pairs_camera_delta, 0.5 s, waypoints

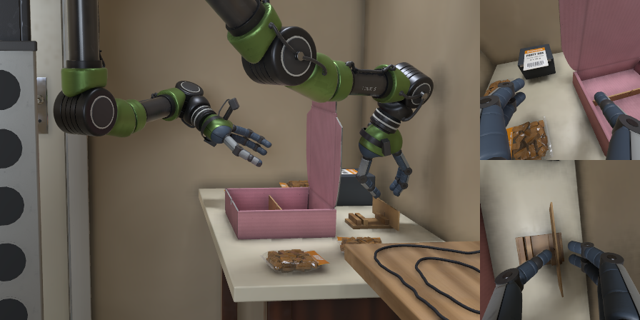R 313 62 1590, 18 89 43, 97 -22 6, 24, tips 0 -21 145, 12 20 146, -12 20 147. L 47 -14 1764, 86 51 1, -16 29 -94, 107, tips 0 63 146, 12 -61 147, -12 -61 147. Base. Camera 366, 1 -99 -14

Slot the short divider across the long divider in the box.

R: position x=+1 y=+32 z=+3 rotation rx=+0.0 ry=-0.1 rz=-0.1 grip=-10 thumb thumb_x=+0 thumb_y=+7 thumb_z=-1 index index_x=+0 index_y=-5 index_z=-1 middle middle_x=+0 middle_y=-6 middle_z=-1 | L: position x=+0 y=+0 z=+0 grip=+1 thumb thumb_x=+0 thumb_y=+0 thumb_z=+0 index index_x=+0 index_y=+0 index_z=+0 middle middle_x=+0 middle_y=+0 middle_z=+0
